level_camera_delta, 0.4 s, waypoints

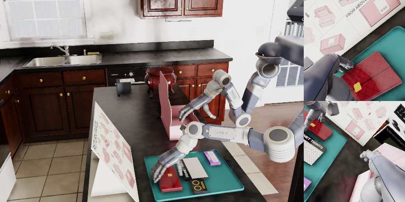R 214 608 1244, 0 100 0, -99 0 -17, 96, tips 15 -36 106, 21 130 107, 4 130 108, -13 131 105, -31 125 83. L 54 728 983, 0 100 0, 99 0 16, 95, tips 15 9 123, 21 -99 126, 4 -104 125, -13 -104 122, -28 -101 104. Base. Camera 750, -1 37 93, 100 2 0

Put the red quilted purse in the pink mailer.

R500500500t500500500i500500501m500500501r500500500l500500500 L500506500500500500489t500491501i500499499m500505500r500504500l500504502 B500500500
